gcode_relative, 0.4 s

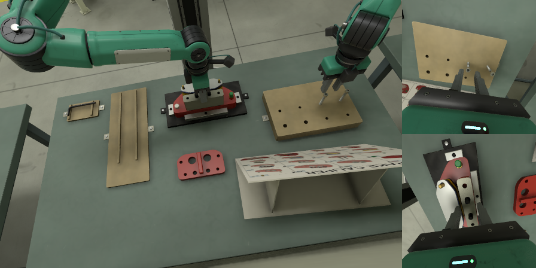R 440 -67 911, 0 0 -100, 99 -13 0, 40. L 563 317 924, 0 0 -100, 12 99 0, 27. Base. Camera 918 -126 1541, -46 2 -89, 25 96 -11

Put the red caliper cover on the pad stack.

T1 G91 G1 X9.3 Y-3.8 Z24.7 A-0.1 B0.1 C4.5 S39.7
